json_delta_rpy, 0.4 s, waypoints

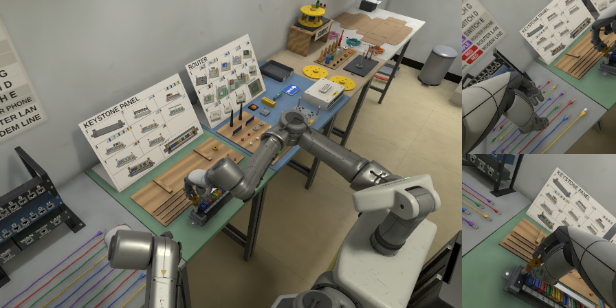R 610 101 107, 3 2 -100, 100 -1 3, 16, tips 16 33 134, 26 67 135, 7 65 134, -12 47 60. L 562 396 191, 0 0 -100, -98 21 0, 36, tips 14 -25 134, 26 -77 135, 7 -77 136, -11 -43 71. Base. Camera 122 562 995, 43 -57 -71, -77 -64 5

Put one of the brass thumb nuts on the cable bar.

{"right": {"position": {"x": 0.1, "y": 0.0, "z": -6.4}, "rotation": {"roll": -0.1, "pitch": 0.1, "yaw": 0.0}, "grip": 0.01, "thumb": {"thumb_x": 0.0, "thumb_y": 17.0, "thumb_z": -5.0}, "index": {"index_x": -2.7, "index_y": -9.9, "index_z": -2.7}, "middle": {"middle_x": -0.4, "middle_y": -6.4, "middle_z": -2.6}, "ring": {"ring_x": 0.0, "ring_y": -0.5, "ring_z": 0.4}}, "left": {"position": {"x": 0.4, "y": 0.1, "z": -0.3}, "rotation": {"roll": 0.1, "pitch": 0.0, "yaw": 0.0}, "thumb": {"thumb_x": 0.4, "thumb_y": 0.4, "thumb_z": 0.1}, "index": {"index_x": 0.1, "index_y": -0.2, "index_z": 0.0}, "middle": {"middle_x": 0.0, "middle_y": -0.2, "middle_z": 0.1}, "ring": {"ring_x": 0.0, "ring_y": 0.0, "ring_z": 0.1}}, "base": {"forward": 0.1, "left": 0.0, "turn_left": 0.0}}
